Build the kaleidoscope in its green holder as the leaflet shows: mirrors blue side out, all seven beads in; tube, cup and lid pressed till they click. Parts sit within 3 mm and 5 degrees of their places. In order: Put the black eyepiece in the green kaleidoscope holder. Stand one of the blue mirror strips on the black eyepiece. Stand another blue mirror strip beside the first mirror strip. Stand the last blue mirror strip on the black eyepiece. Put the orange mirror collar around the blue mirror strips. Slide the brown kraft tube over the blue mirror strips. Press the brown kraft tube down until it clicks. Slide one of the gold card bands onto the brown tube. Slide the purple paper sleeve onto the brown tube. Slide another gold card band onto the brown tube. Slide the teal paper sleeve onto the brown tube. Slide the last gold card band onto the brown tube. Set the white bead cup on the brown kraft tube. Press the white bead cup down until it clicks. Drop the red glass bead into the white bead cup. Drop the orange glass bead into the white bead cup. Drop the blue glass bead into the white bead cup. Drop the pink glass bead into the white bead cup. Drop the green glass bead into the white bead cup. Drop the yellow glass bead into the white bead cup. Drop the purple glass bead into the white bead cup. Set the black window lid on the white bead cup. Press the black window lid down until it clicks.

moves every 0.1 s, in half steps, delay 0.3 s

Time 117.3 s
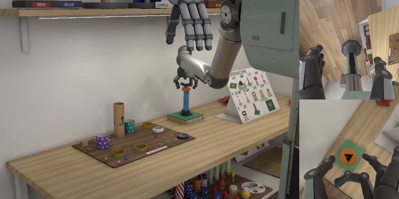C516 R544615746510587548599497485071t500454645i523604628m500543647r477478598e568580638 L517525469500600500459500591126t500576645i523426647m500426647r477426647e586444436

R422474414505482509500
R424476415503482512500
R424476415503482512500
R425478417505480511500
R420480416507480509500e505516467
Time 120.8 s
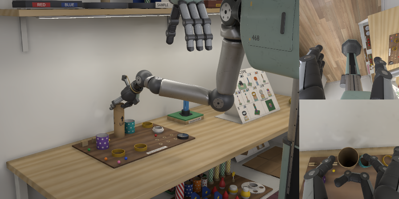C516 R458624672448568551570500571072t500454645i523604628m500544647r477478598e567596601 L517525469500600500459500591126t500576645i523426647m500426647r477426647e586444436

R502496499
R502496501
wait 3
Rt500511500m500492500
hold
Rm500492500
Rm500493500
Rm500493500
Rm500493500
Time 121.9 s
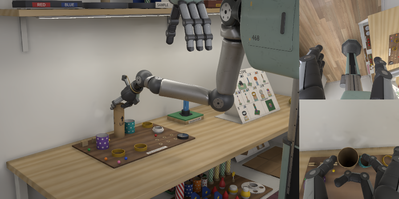C516 R458624672448568551570500571061t500460645i523604628m500539647r477478598e566596601 L517525469500600500459500591126t500576645i523426647m500426647r477426647e586444436

Rm500494500
Rt500502499m500493500
Rt500503499m500493500
Rt500505498m500492499
Rt500506498m500491498
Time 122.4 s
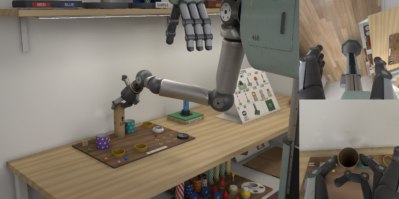C516 R458624672448568551570500571049t500464645i523604628m500531647r477478598e566596601 L517525469500600500459500591126t500576645i523426647m500426647r477426647e586444436

Rt500507498
R502492499t500508499
R502472499
R508450498499502502500
R527440494494508510500
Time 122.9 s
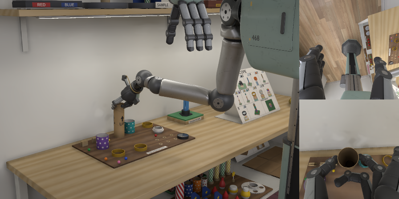C516 R458624672448568551570500571047t500465644i523604628m500529647r477478598e566596601 L517525469500600500459500591126t500576645i523426647m500426647r477426647e586444436

R547442491491516519500
R561448489489520526500
R566452490487522529500e532506437
R569454493485522529500e529504432
R572454498487520527500
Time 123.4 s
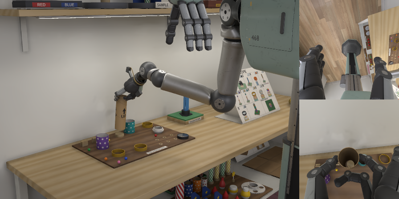C516 R463612671446566552574508567046t500466644i523604628m500530647r477478598e569596598 L517525469500600500459500591126t500576645i523426647m500426647r477426647e586444436

R583450514488520524500
R592446532489522520500
R596450554494518510500e473496478
R591458574500514500500e449498510
R588464590504512491500e426496540
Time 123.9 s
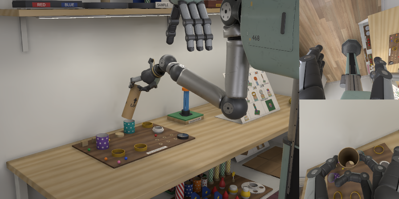C516 R482599671441558556580535548046t500466644i523604628m500530647r477478598e575597578 L517525468500600500459500591126t500576645i523426647m500426647r477426647e586444437

R583468595504510484500e415492561
R581468598505508482500e418488577
R582466600507508481500
R581466596507508481500
R581464598507508481500
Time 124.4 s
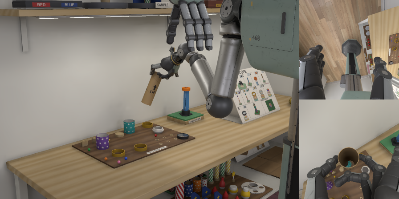C516 R506588691450559563587534537046t500466644i523604628m500530647r477478598e558595582 L517525468500600500459500591126t500576645i523426647m500426647r477426647e586444436

R581466596507508481500
R581466596509508481500
R578466594509508481500e582490593
R575468589508508483500e589484587
R559484571507506488500e586486561
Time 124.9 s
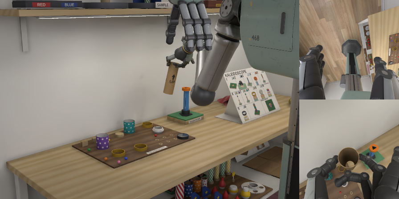C516 R527580718465562570593516532046t500466644i523604628m500530647r477478598e549591607 L517525469500600500459500591126t500576645i523426647m500426647r477426647e586444436

R543502548506504490500e574494533
R521506521e545498512
R507500504e519500503
Re508500498
hold
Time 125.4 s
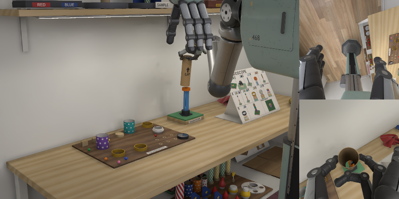C516 R545576740478562575596501527046t500466644i523604628m500530647r477478598e569588626 L517525469500600500459500591126t500576645i523426647m500426647r477426647e586444436

hold
hold
hold
R504498499
R503498497
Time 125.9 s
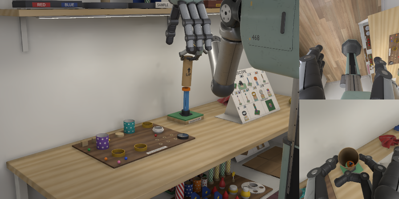C516 R545576741479562576596500527046t500466644i523604628m500530647r477478598e572587626 L517525468500600500459500591126t500576645i523426647m500426647r477426647e586444436

hold
hold
hold
hold
hold
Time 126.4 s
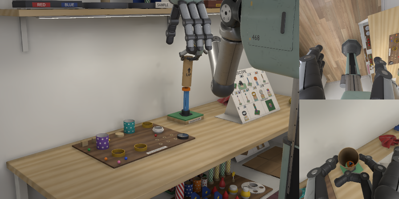C516 R545576741479562576596500527046t500466644i523604628m500530647r477478598e571588626 L517525469500600500459500591126t500576645i523426647m500426647r477426647e586444436

hold
R502508506504500499500
R501516512506500498500
R504516507
R504510501
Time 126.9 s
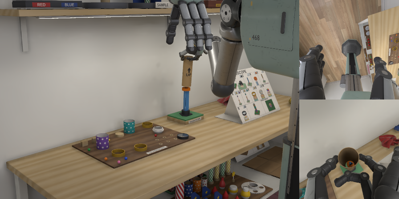C516 R545576741479562576596500527046t500466644i523604628m500530647r477478598e571588626 L517525469500600500459500591126t500576645i523426647m500426647r477426647e586444436

R502504501
R501500504
R500500506498500499500
R500502506493500498500
R500502508491500498500
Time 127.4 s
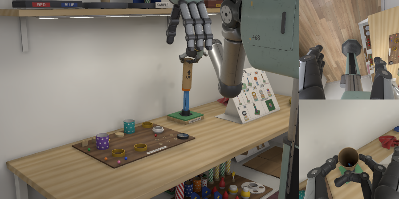C516 R546580743480560577596498527046t500466644i523604628m500530647r477478598e579588625 L517525469500600500459500591126t500576645i523426647m500426647r477426647e586444436

R499504511491500498500
R501508510493500498500
R502506508495502497500
R502502501
R502498499
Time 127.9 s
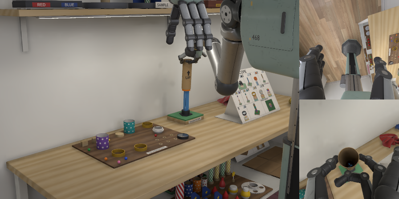C516 R545581745481565574596498527046t500466644i523604628m500530647r477478598e576586629 L517525469500600500459500591126t500576645i523426647m500426647r477426647e586444436

hold
hold
hold
R504520499
R504544499
R504560499
